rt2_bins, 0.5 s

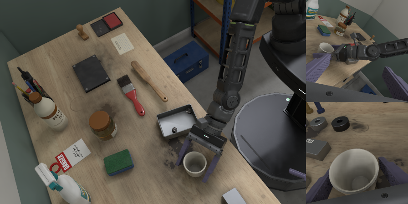R 693 96 37, 73 34 -60, 42 -91 0, 90. L 469 258 248, 42 -86 -28, -79 -50 36, 110. Camera 832 351 920, -15 -53 -83, -86 48 -15

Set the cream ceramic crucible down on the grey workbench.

0 87 109 168 128 128 128 0 128 128 128 128 128 128 0
